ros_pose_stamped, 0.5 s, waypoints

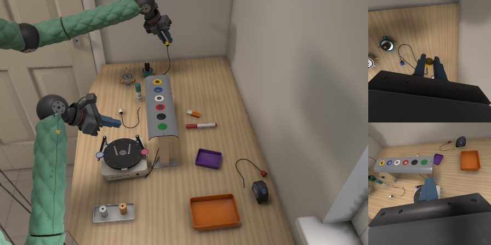R 538 -36 282, 81 -8 -58, -10 -100 0, 0. L 948 415 225, 43 -10 -90, 62 -69 37, 20. Base. Camera 341 -825 1078, 35 61 -71, 88 -48 1
right_pose: {position: {x: 0.5378, y: -0.0357, z: 0.2820}, orientation: {x: 0.888, y: -0.044, z: 0.456, w: 0.022}}
right_gripper: {position: 0.0000}
left_pose: {position: {x: 0.9478, y: 0.4147, z: 0.2251}, orientation: {x: 0.900, y: 0.373, z: 0.184, w: 0.130}}
left_gripper: {position: 0.0205}
base: {forward: 0.0000, left: 0.0000, turn_left: 0.000}

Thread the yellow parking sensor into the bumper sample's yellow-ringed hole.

right_pose: {position: {x: 0.5378, y: -0.0359, z: 0.2820}, orientation: {x: 0.889, y: -0.044, z: 0.456, w: 0.022}}
left_pose: {position: {x: 0.9315, y: 0.3866, z: 0.3238}, orientation: {x: 0.914, y: 0.230, z: 0.309, w: 0.126}}
left_gripper: {position: 0.0004}
